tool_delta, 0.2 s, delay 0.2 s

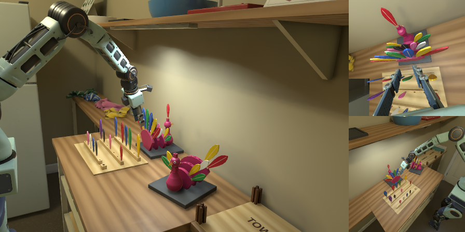R -159 393 1291, 12 87 47, 60 31 -74, 39. Base. Camera 1436, 1 27 96, 100 -3 0

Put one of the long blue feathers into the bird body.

R496466506499500500500
